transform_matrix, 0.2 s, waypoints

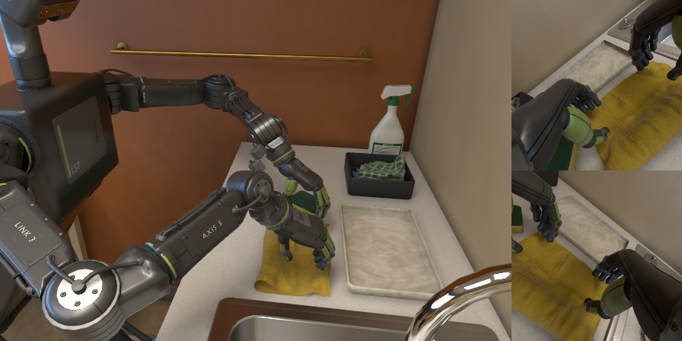R 585 -77 970, 0 17 -98, 98 20 4, 41, tips 15 18 124, 21 75 125, 4 75 125, -13 75 122, -28 78 109. L 583 64 970, 2 -18 -98, -97 22 -6, 41, tips 15 -19 124, 21 -75 125, 4 -76 125, -12 -76 121, -27 -78 109. Base. Camera 568 -702 1483, -12 88 -46, 99 13 0
right matrix: -0.204 0.979 0.005 0.585 0.964 0.200 0.174 -0.077 0.169 0.040 -0.985 0.970; gripper: 0.041; thumb: 0.015 0.018 0.124; index: 0.021 0.075 0.125; middle: 0.004 0.075 0.125; ring: -0.013 0.075 0.122; little: -0.028 0.078 0.109
left matrix: -0.226 -0.974 0.017 0.583 -0.960 0.219 -0.177 0.064 0.169 -0.057 -0.984 0.970; gripper: 0.041; thumb: 0.015 -0.019 0.124; index: 0.021 -0.075 0.125; middle: 0.004 -0.076 0.125; ring: -0.012 -0.076 0.121; little: -0.027 -0.078 0.109
base: 0.000 0.000 0.000

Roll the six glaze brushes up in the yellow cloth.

right matrix: -0.203 0.979 0.003 0.589 0.965 0.199 0.173 -0.077 0.169 0.038 -0.985 0.976
left matrix: -0.226 -0.974 0.022 0.587 -0.960 0.219 -0.176 0.065 0.167 -0.061 -0.984 0.976; gripper: 0.042
